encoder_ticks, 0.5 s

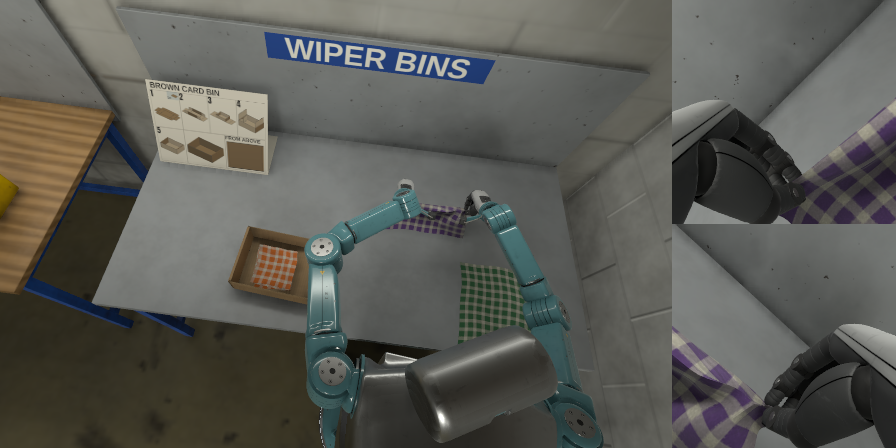R joints 71 13 -50 66 26 -70 36, 699 -113 934, 11 1 -99, 99 5 11, 0, tips 16 42 123, 22 57 125, 4 56 124. L joints 84 20 -78 71 39 -67 59, 686 117 932, 10 1 -99, -99 -5 -10, 0, tips 16 -42 123, 21 -56 125, 5 -56 124. Torso joints 281. Base. Camera 29 257 1978, 44 5 -90, 21 -98 5
2859,2194,1476,2800,2346,1254,2463,0,16,42,123,22,57,125,4,56,124,3008,2275,1156,2851,2496,1287,2721,0,16,-42,123,21,-56,125,5,-56,124,281,0,0,2048

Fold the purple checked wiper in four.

2863,2202,1478,2889,2318,1188,2509,0,17,57,116,20,44,120,4,53,122,3029,2323,1170,2934,2498,1255,2722,0,17,-57,116,20,-45,120,5,-52,122,280,0,0,2048
